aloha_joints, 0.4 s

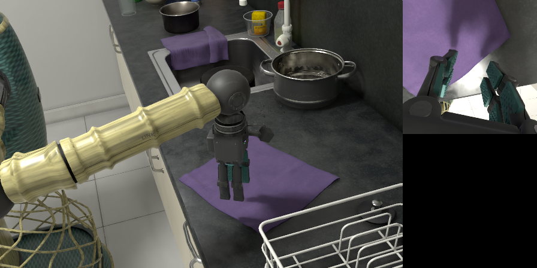R joints 149 81 39 93 -81 -97 -140, 622 -702 982, 0 2 -100, -53 -85 -2, 50. Torso joints 527. Camera 383 -1527 1677, 18 82 -54, 96 -27 -10
[2.601, 1.421, 0.688, 1.616, -1.418, -1.701, -2.443, 0.45, 0.527]

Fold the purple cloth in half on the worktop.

[2.541, 1.364, 0.661, 1.449, -1.402, -1.632, -2.767, 0.45, 0.527]
